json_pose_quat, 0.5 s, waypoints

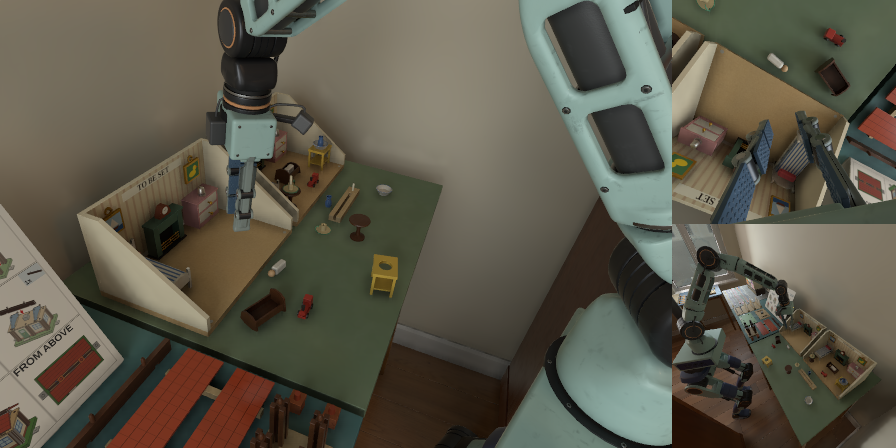R 576 81 155, 10 4 -99, -91 41 -8, 35. Base. Camera 103 436 557, 50 -65 -58, -74 -66 10
{"arm": {"position": [0.576, 0.081, 0.155], "rotation": [0.054, -0.543, 0.838, -0.013], "gripper": 0.035}, "base": [0.000, 0.000, 0.000]}

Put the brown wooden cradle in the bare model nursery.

{"arm": {"position": [0.484, 0.107, 0.074], "rotation": [0.001, -0.706, 0.708, -0.002], "gripper": 0.052}}
